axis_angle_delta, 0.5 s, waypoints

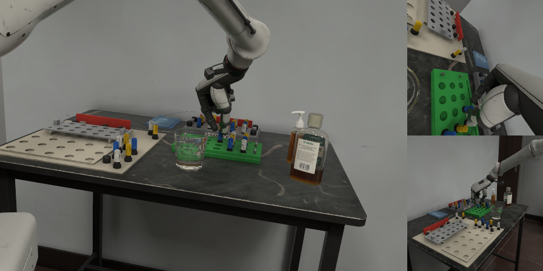R 696 -493 819, 13 -26 -96, 91 41 1, 7, tips 21 44 177, 22 83 179, 9 62 98, -14 58 88, -31 56 79. Base. Camera -288 -203 1078, 93 -24 -27, -22 -97 9

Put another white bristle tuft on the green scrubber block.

position: -2.6 20.0 1.1; rotation: -0.09 0.04 1.00 7.3; gripper: 2.2; thumb: 0.1 -0.7 -0.1; index: -0.1 1.3 -0.1; middle: -0.1 0.0 0.6; ring: 0.0 0.0 0.5; little: 0.0 -0.1 0.5
